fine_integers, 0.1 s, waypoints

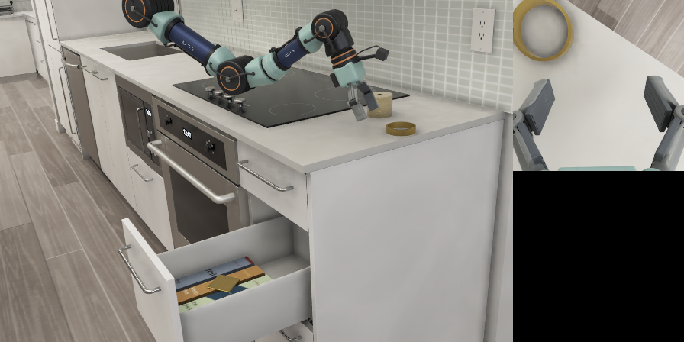R 511 437 978, 30 28 -91, 70 -72 0, 88. Base. Camera 1676 -208 1347, -90 27 -36, 31 95 -7
51058,43662,97842,-27148,-11005,-5817,8813,0,0,0

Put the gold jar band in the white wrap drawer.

50557,46674,97461,-26908,-11358,-5832,8812,-33,-4,3
